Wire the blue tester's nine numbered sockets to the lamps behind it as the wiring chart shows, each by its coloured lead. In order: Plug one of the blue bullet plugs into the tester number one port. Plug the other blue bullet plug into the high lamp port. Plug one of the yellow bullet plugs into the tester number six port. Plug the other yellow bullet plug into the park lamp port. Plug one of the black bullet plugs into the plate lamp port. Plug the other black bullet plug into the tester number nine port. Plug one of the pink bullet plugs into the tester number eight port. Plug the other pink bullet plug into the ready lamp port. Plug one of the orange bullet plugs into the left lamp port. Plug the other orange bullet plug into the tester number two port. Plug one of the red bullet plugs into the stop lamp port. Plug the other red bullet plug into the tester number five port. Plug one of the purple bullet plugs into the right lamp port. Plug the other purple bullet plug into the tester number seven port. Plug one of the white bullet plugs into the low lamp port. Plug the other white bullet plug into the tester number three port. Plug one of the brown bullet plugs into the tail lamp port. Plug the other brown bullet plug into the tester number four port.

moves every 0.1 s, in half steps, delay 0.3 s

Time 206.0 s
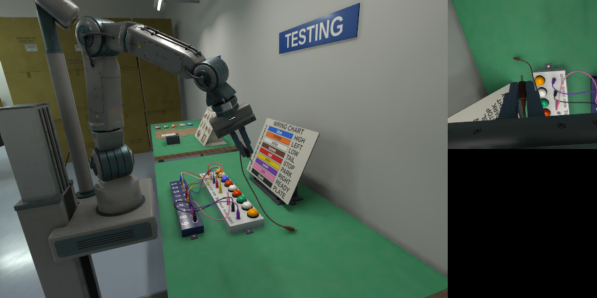C516 R512557422534593514407536491010e415469438

R470550601522508509500
R471548603523508511500
R471550603523510511500
R470550601521510512500
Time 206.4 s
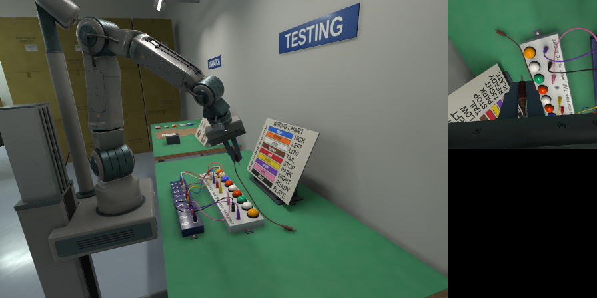C516 R505567444529592527404529503010e414468441

R469552600521508512500
R474558596521508512500e539508472
R477570587521510512500e560516453
R480580574521510512500
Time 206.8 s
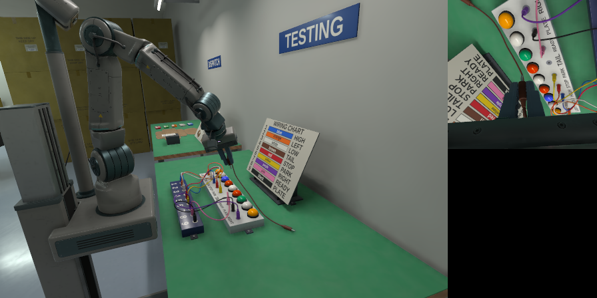C516 R499579465524589539403520513010e417469440

R483588557519508513500
R488592538517506513500
R494582522514506509500
R497570510510504507500
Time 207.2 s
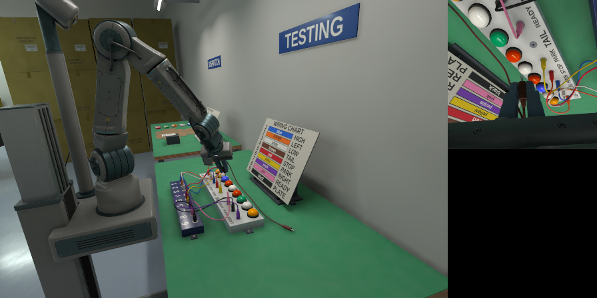C516 R495594479519585549403509521010e434475428

R500552503505502504500
R500538500503502500500
R500520500
hold
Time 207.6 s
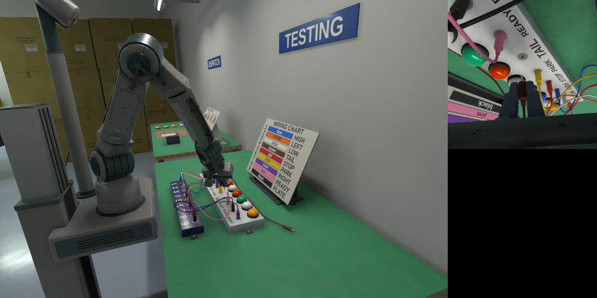C516 R494609482516582555403502524010e452489411

hold
hold
hold
hold
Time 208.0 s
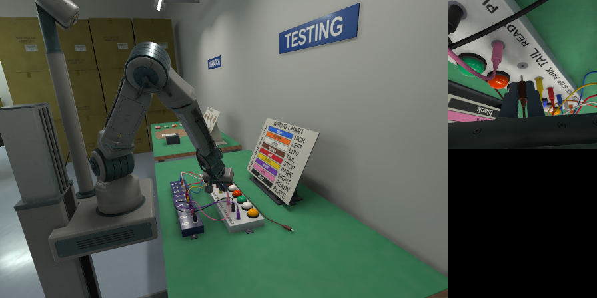C516 R494612482516582556403502525010e455492407

R500502500
R499508498500500503500
R498514497
R497518500500500503500
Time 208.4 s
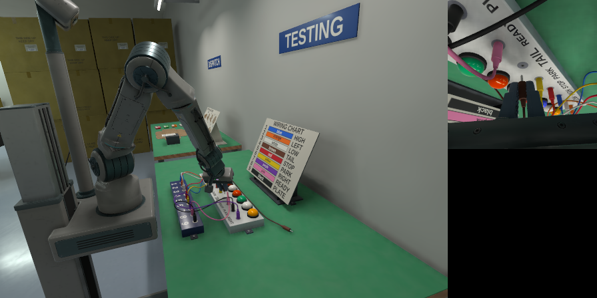C516 R494612482516582556403502525010e455492407

R498518501
R500518500
R500520500
R500526497
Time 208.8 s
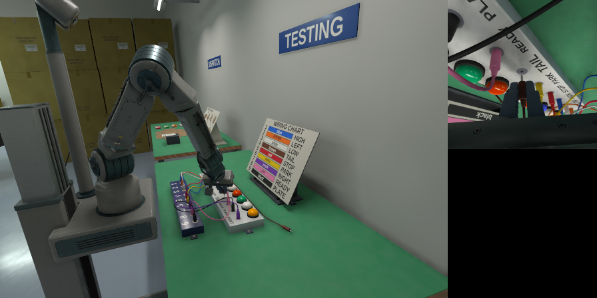C516 R494616482515582555403500525010e458495406

R502532499497500500500
R502534499
R502534499494502502500
R502536499492502503500
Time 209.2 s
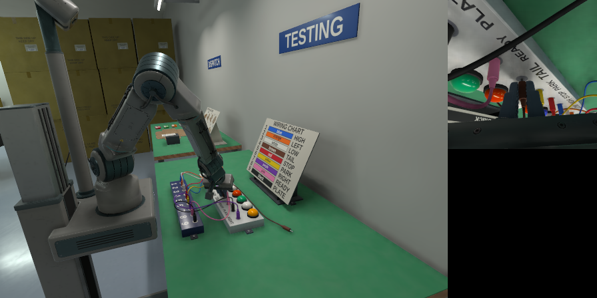C516 R494619482515581557403501525010e461501401

R502534499
hold
hold
R502524499
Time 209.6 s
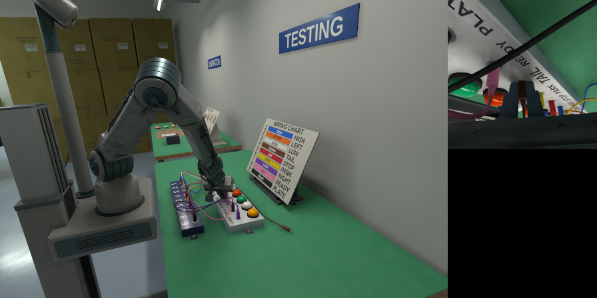C516 R494620482515581557403501525010e462503400

R502516499
R502506499494502502500
R502500499
R502498499
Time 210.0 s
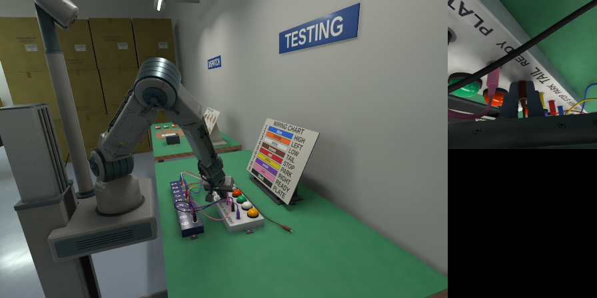C516 R494620482515581556403501525010e462502401

hold
hold
R502498499500500500517
hold
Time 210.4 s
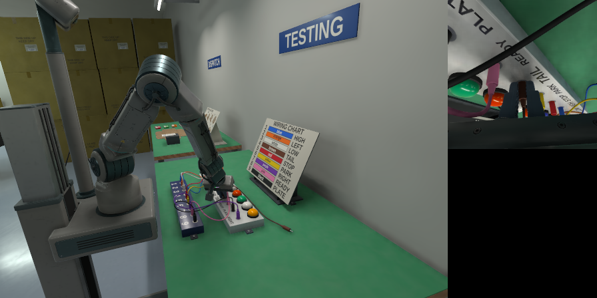C516 R494620482514582555403500525010e461500403

hold
R497500500499500498500
R495490494
R494472482
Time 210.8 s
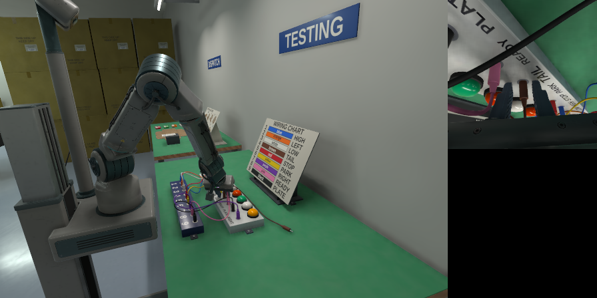C516 R494619482515582555403500525027e461500403

R491448472498502501500e439428542
R490426463498508504500e412404572
R491424464496516508500e406406591
R493440473491524512500e419428596
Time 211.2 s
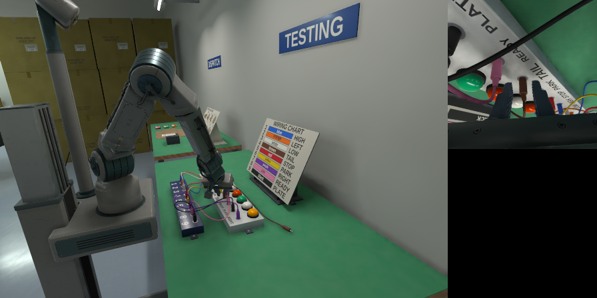C516 R493613478515582555403501526027e454492406

R499456481489530515500e436448589
R506462481489534515500
R513466478488536514500
R522474476488536511500
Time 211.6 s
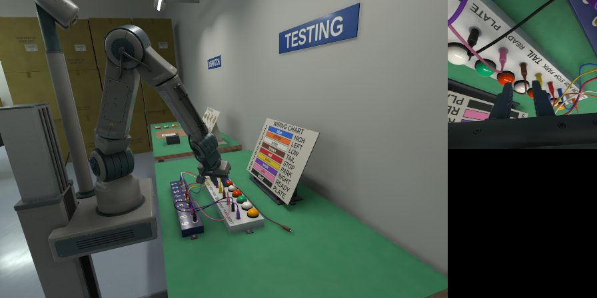C516 R491600472517587547409495541027e437476426

R529480476488536511500
R534484472490536510500
R535488474489536508500
R537492476489536508500
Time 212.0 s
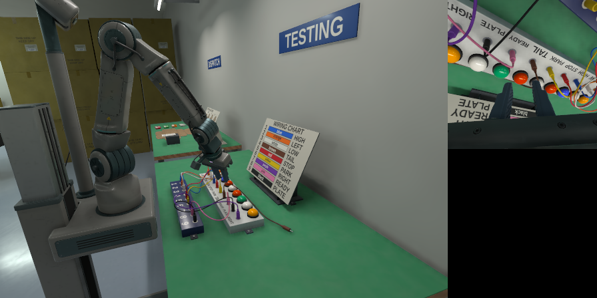C516 R495594467520592535424492564027e430472437

R538494477489538505500
R539496476491538504500
R539496476490538503500
R539498476490538503500
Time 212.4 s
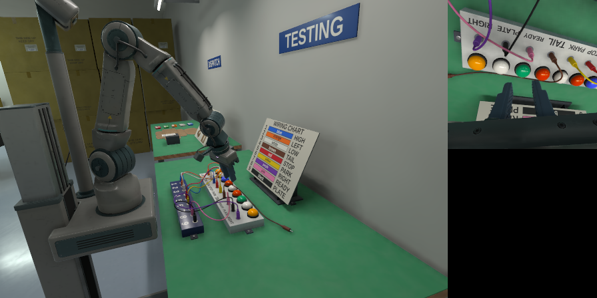C516 R504592461523595520447494585027e431472440

R539500479490538500500
R539500479492538499500
R539502479492538499500
R538502477490538497500
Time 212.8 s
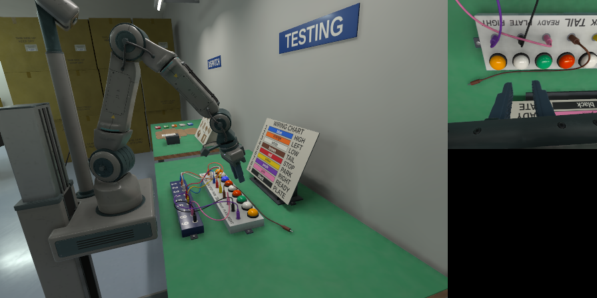C516 R513591456525597507472500596027e435473444

R538504477491538494500
R541506478492538493500
R539510476492538493500
R538512477491538492500
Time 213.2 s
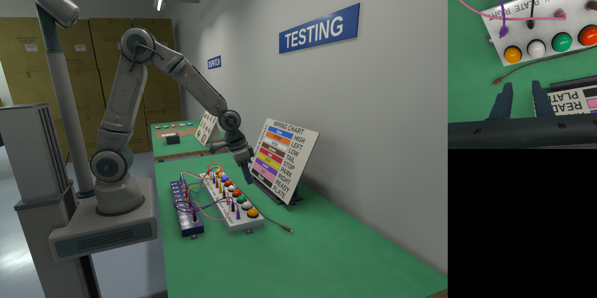C516 R521592451528596494500507600027e440475450

R536512478490536490500
R536516478492536489500
R533520478492536489500
R533522478493536488500
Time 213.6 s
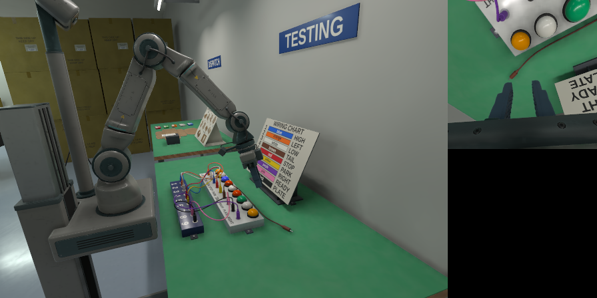C516 R528594447529594482524511596027e447479458

R532524479492536486500
R529526479493534483500
R527528480493534483500
R526530481493534483500
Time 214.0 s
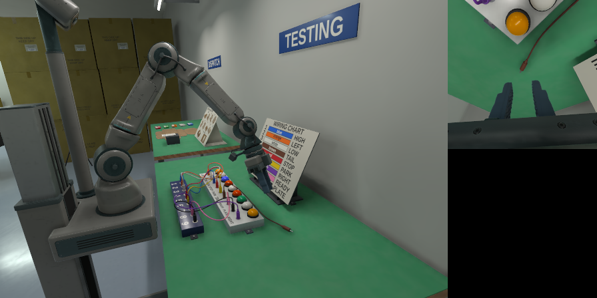C516 R535599442531590469550513586027e454486469

R526532481493532480500
R523534483492532479500
R520532483493530480500
R519532486496526481500
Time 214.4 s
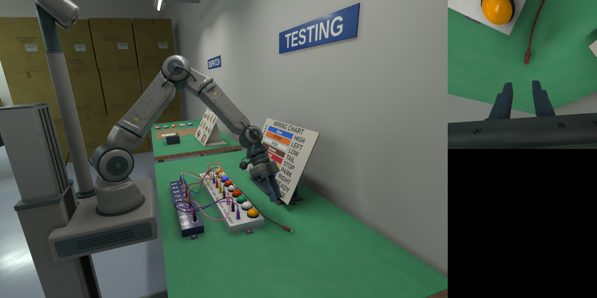C516 R542606438533583455573508568027e461497483

R515532484495522484500
R513532488496516488500
R510524490498508494500
R505510494
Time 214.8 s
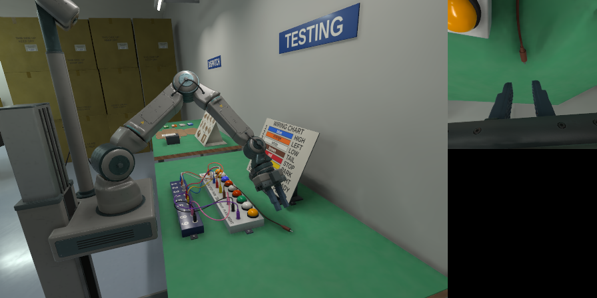C516 R545612435534577446584501554027e465510494

R500502497
hold
hold
R500516500500494500500
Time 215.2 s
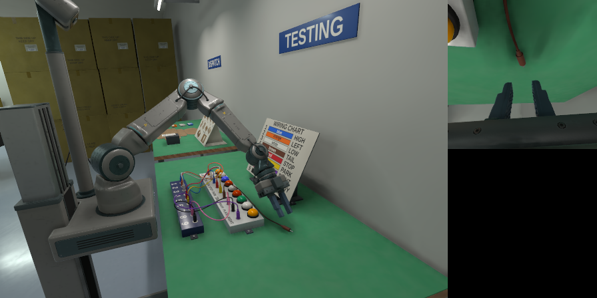C516 R547616434534576444586499551027e467515496

R502534499501486502500
R502542499501482502500
R502540499501482502500
R500536500
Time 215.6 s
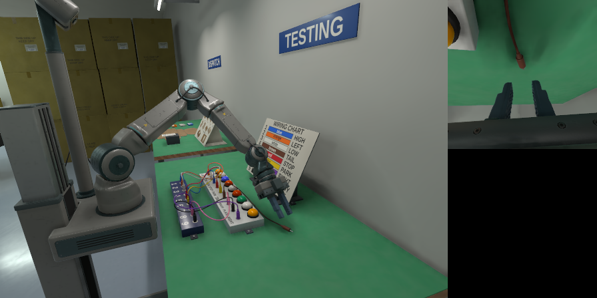C516 R547620433537576447583499556027e468516496

R502528499
R500522500
R500516500
hold
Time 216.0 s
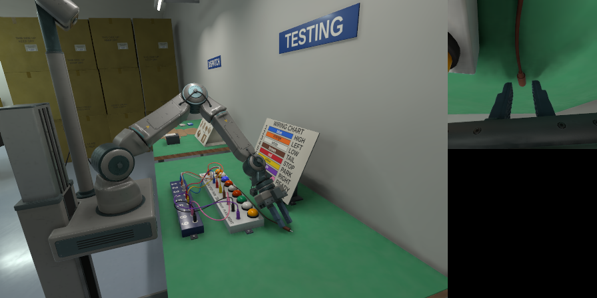C516 R547627433540577449579500561027e471520496

hold
R500502500500498500473
hold
hold
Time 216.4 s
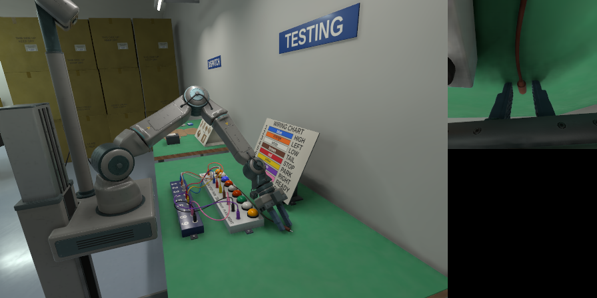C516 R547628433540577449579499561027e472521496

hold
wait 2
R495484504501500502500
R489462508502500503500
R481432511504498512500
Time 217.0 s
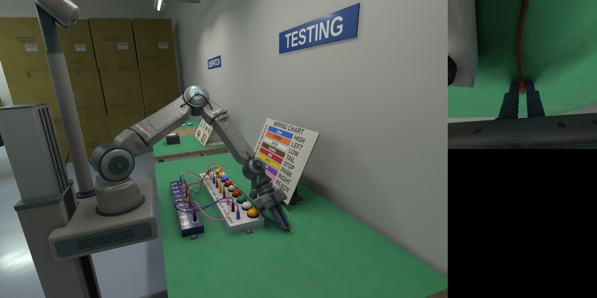C516 R547628433540576450579499562010e472521496

R475416513508496521500
R467406516510496527500e461388410
R459404522513494531500e453398408
R449408532514494532500e448414422
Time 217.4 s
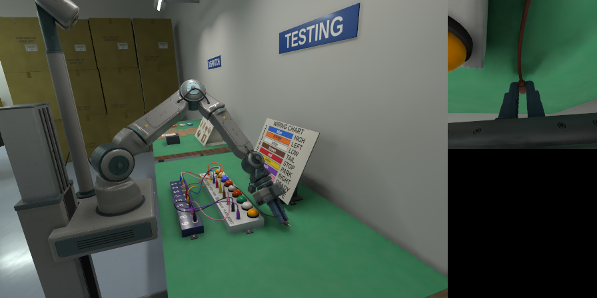C516 R543616436535581453577504563010e466507489

R438418541514492532500e444432437
R424434548515492534500
R414450556516492535500
R409468559516492535500
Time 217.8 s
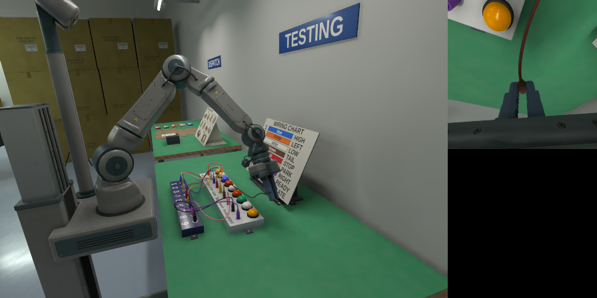C516 R535599441520590461573513567010e455488473

R406482561518490534500
R406492561519490533500
R406494561519490533500
R407496563519490533500
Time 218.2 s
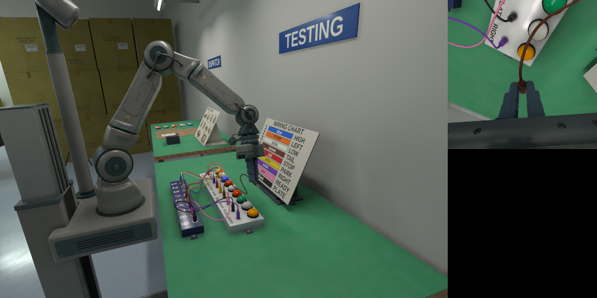C516 R514589454497596474562522575010e445481466

R407496563519492533500
R406496561521492532500
R406496561524490532500
R406496561524490532500
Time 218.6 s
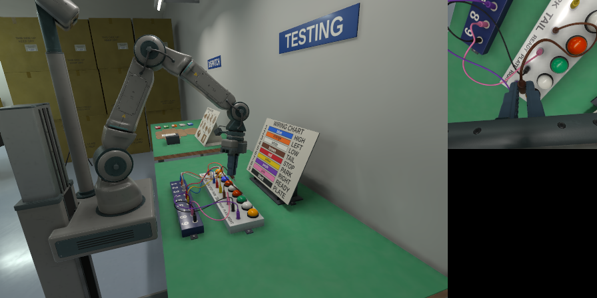C516 R497588466479597484552524582010e440478463

R408496560522492531500
R408500560524492529500
R409506559525492531500
R413522557525492531500
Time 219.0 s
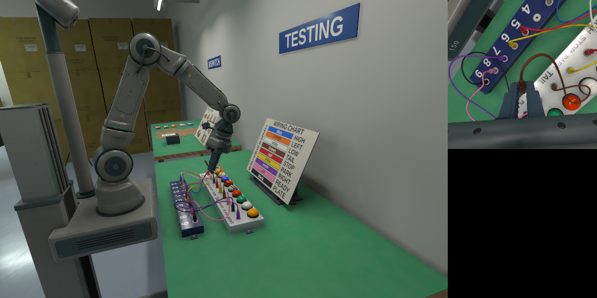C516 R475587480457590499540521589010e437476462

R420540554526494528500
R438560541525494527500
R457574526523494525500
R477576512520496520500
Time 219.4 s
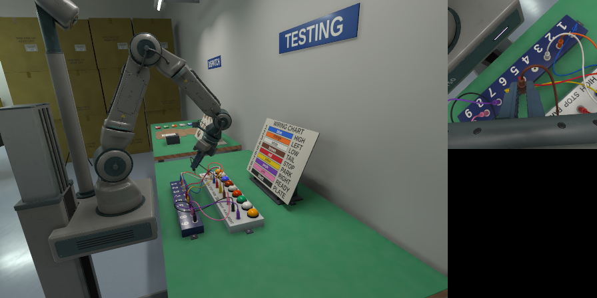C516 R457591492439578511531511594010e441478465

R489566505515498514500
R497550500508498507500
R500536500504500502500
R500520500
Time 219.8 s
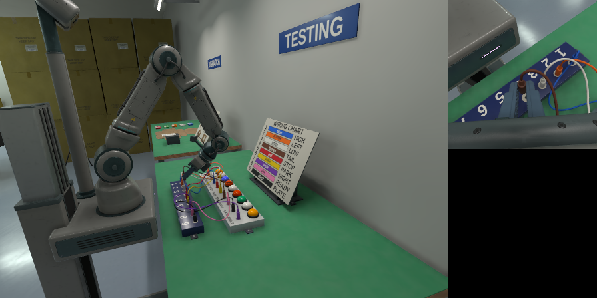C516 R451606496427566519527502596010e457489470

R499506498500500500500
hold
hold
R500504500
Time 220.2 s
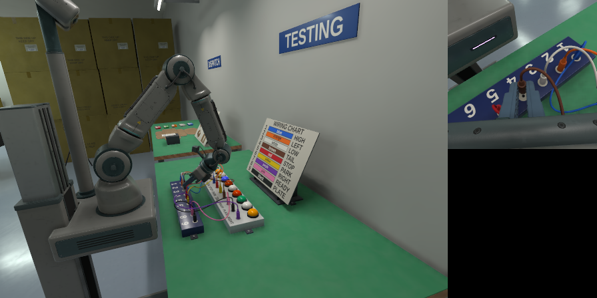C516 R451611495426565520527501596010e462493471

R500510500502500499500
R500514500
R499516498
R499518498
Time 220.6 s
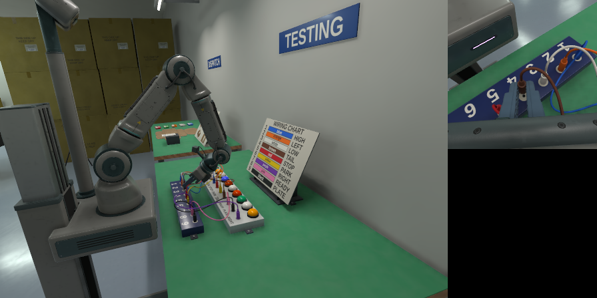C516 R451612495426565520526501596010e462493471

R500518500
R502512499
hold
hold
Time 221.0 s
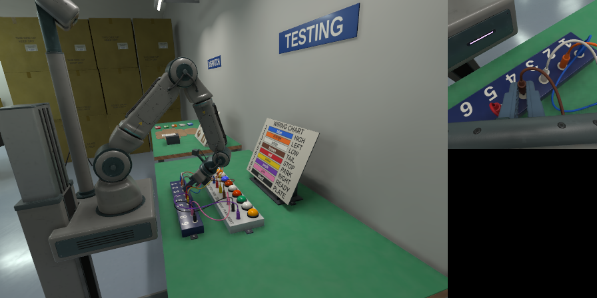C516 R451616495426565520527500596010e465496472

R500504500
R500506500
R500516500
R500528500
R500530500498500497500
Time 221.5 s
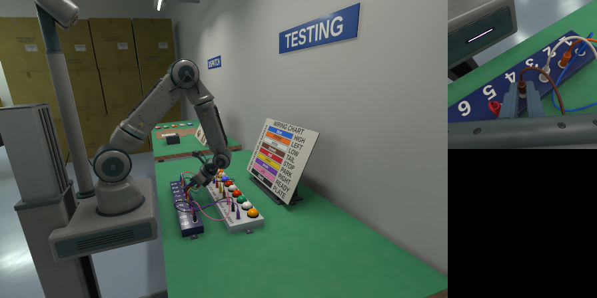C516 R451616495426564520527500596010e465496472

R500532500498500494500
R500532500497500492500
R500528500
hold
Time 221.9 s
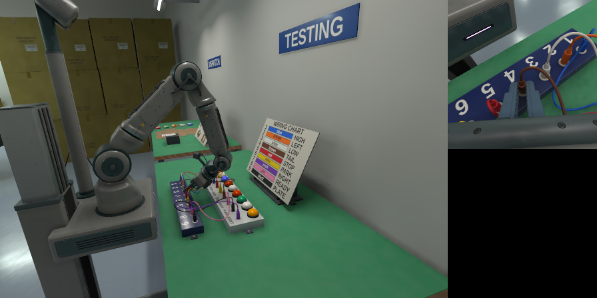C516 R451618495425563521527500596010e468499472

hold
R500520500
R500510500498500494500
R500502500
R500496500498500497500
R500494500499500498500
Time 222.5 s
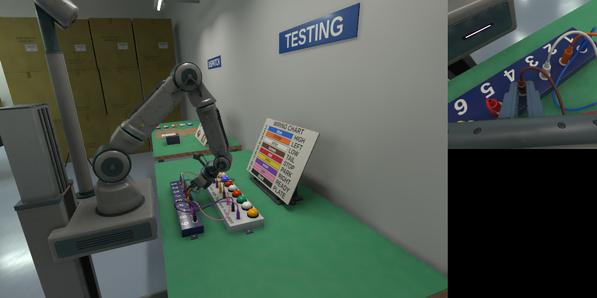C516 R451618495425563521527500596010e467498472

hold
hold
R500494500500500500517
hold
